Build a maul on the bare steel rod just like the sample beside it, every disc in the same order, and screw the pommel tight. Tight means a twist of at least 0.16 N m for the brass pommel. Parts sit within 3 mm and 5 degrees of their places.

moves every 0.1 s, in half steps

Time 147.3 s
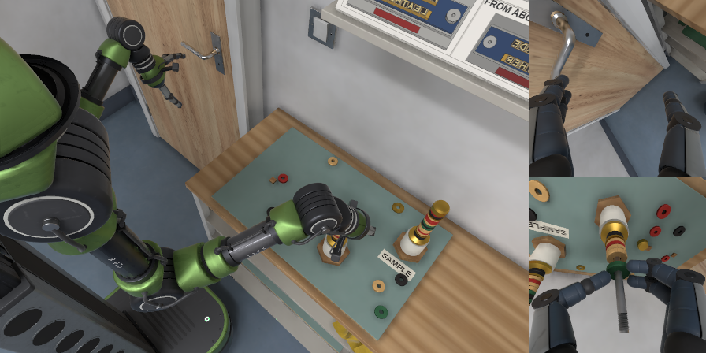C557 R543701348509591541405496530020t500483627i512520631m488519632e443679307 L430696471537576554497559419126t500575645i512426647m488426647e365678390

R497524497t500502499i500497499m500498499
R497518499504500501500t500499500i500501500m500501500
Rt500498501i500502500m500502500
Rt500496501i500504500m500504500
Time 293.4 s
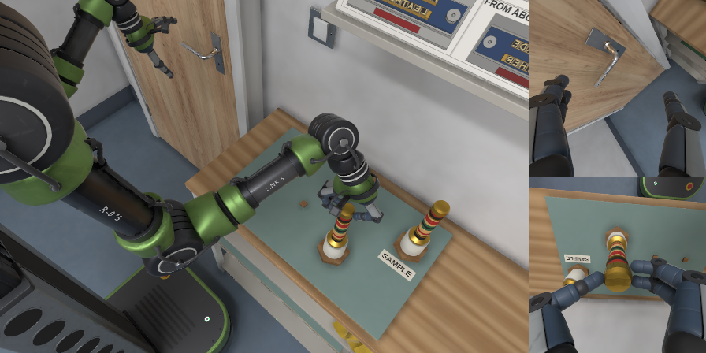C557 R543687348498600500412499547032t500475627i512524630m488524630e454647315 L430666471537576554497559419126t500575645i512426647m488426647e365648390

R499496498501370497500
R502496499501400496500t500501500
R501496497501440497500t500499502i500500501m500499500
R499498498501480497500t500505499i500495499m500495498
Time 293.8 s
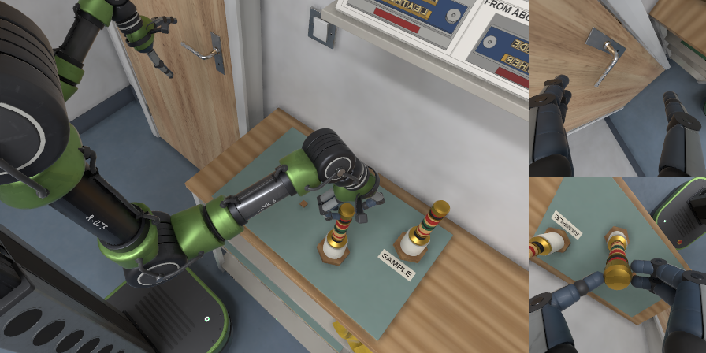C557 R543687348500600499401500486033t500474628i512524630m488524630e449648311 L430666471537576554497559419126t500575645i512426647m488426647e365648390

R496500499502526499500t500512495i500490497m500490496
R496500499500578500500t500515492i500488495m500488495
R496500499500616500500
R500498500500638500500t500515493i500488496m500488496
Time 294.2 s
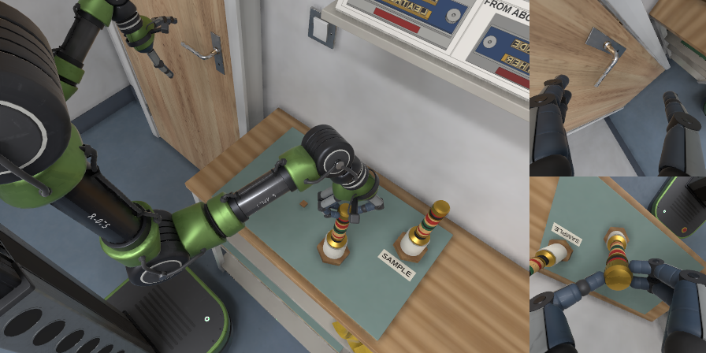C557 R542687348499600500401499516027t500477627i512521629m488521629e450648312 L430666471537576554497559419126t500575645i512426647m488426647e365648390

R500498500499646498500i500488495
R502498499497648499500
R501498497497632497500t500514493m500487495
R501498497496602499500
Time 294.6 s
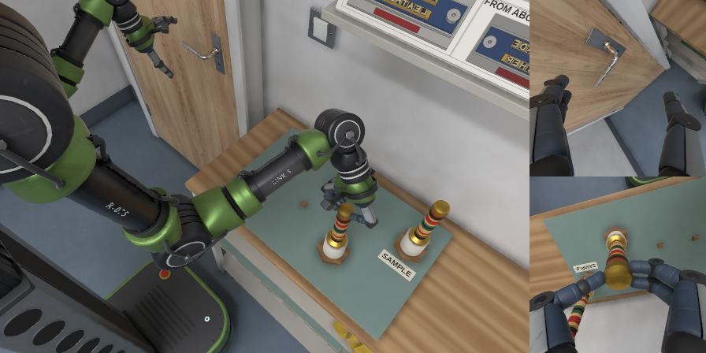C557 R543687348499600501444499583027t500478627i512521630m488521630e460646318 L430666471537576554497559419126t500575645i512426647m488426647e365648390

R499498496497562499500t500507497i500494498m500493498
R497498497498522501500t500501500i500499500m500499500
R497500499498474501500t500499500i500501500m500501500
R496500499498422501500t500498499i500503500m500503500
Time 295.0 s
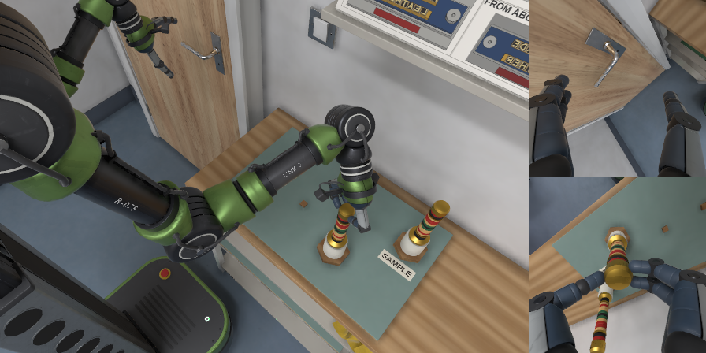C557 R543687348500600501463499593029t500476628i512522630m488522630e463645320 L430666471537576554497559419126t500575645i512426647m488426647e365648390

R496500499500384500500t500499499i500502500m500502500
R497498499499362498500
R499498498501356497500
R500498500501354497500
